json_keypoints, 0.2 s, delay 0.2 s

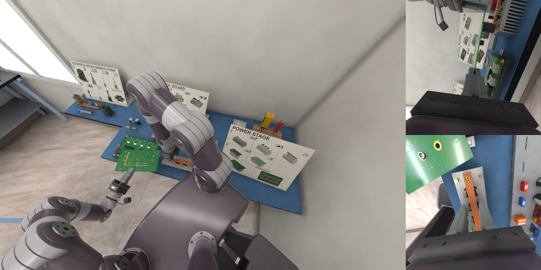R 328 -179 111, -1 0 -100, 43 -90 -1, 27. L 443 27 115, 33 -94 1, 1 0 -100, 2. Base. Head -49 57. Camera -11 -52 853, 35 -41 -84, -75 -66 0
{"right": {"points": [330.3, -179.4, 230.5, 318.3, -158.1, 110.7, 338.7, -200.8, 110.4]}, "left": {"points": [403.9, 140.5, 114.1, 443.2, 27.1, 103.8, 443.0, 27.1, 125.7]}, "base": [0.0, 0.0, 0.000], "head": [-0.851, 1.000]}

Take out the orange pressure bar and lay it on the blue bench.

{"right": {"points": [331.0, -179.0, 229.0, 319.7, -157.8, 109.1, 340.1, -200.5, 108.9]}, "left": {"points": [403.8, 140.5, 114.0, 443.1, 27.0, 105.3, 442.9, 27.2, 125.3]}}
